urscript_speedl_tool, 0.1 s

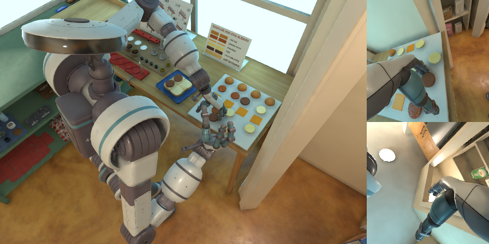R 74 689 471, -3 -91 42, 44 -39 -81, 119, tips 21 -14 152, 30 130 154, 6 130 154. L 93 1110 789, -23 97 4, -95 -23 21, 110, tips 21 7 153, 34 -123 155, 9 -123 154. Base. Camera 1998, -4 83 55, 100 5 0

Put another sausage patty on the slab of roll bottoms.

speedl(in_tool([0.000, 0.000, 0.000, 0.00, 0.00, 0.00]), a=5) # right
rq_move(0) # right
set_thumb([0.000, 0.000, 0.000]) # right
set_index([0.000, 0.000, 0.000]) # right
set_middle([0.000, 0.000, 0.000]) # right
speedl(in_tool([-0.003, 0.154, 0.038, -0.02, 0.01, -0.16]), a=5) # left
rq_move(20) # left
set_thumb([0.000, 0.000, 0.000]) # left
set_index([0.000, 0.000, 0.000]) # left
set_middle([0.000, 0.000, 0.000]) # left
set_base([0.000, 0.000, 0.00])
